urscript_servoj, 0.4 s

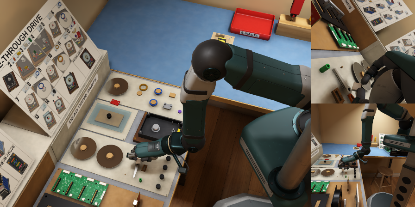R joints -64 64 120 -63 -14, 278 471 30, 30 29 -91, 23 90 36, 4, tips 18 33 106, 19 59 108, 6 44 67. Torso joints 740. Base. Camera -340 606 1145, 59 -19 -79, -31 -95 0
servoj([-1.1233, 1.1100, 2.0932, -1.1005, -0.2370])
rq_move(245)
set_thumb([0.018, 0.033, 0.106])
set_index([0.019, 0.059, 0.108])
set_middle([0.006, 0.044, 0.067])
set_torso([0.740])
set_base([0.000, 0.000, 0.0000])

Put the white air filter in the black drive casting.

servoj([-1.1198, 1.1213, 2.0738, -1.1159, -0.5228])
rq_move(253)
set_thumb([0.018, 0.034, 0.105])
set_index([0.018, 0.055, 0.106])
set_base([0.000, 0.000, 0.0001])
